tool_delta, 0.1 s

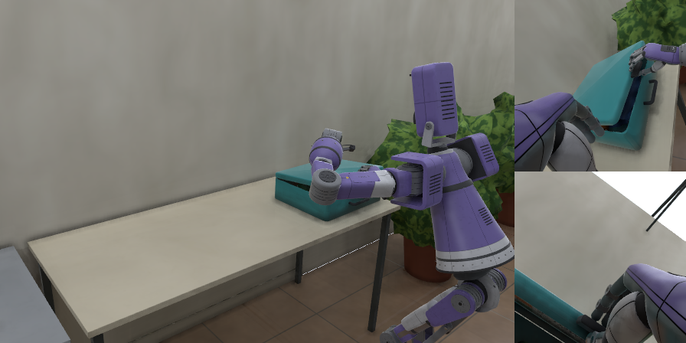R 512 736 2030, -58 44 69, -28 -90 33, 15, tips 15 32 124, 21 61 126, 4 62 125, -13 62 122. L 321 629 1764, 1 100 9, -10 9 -99, 56, tips 15 -11 125, 21 -83 125, 4 -82 126, -13 -83 122. Base. Camera 922, 1 33 94, 100 -3 0

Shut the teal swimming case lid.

R500487505498500500498t501502500i500500500m500500500r500500500 L500500500500500500501t500499500i500501500m500500500r500500500
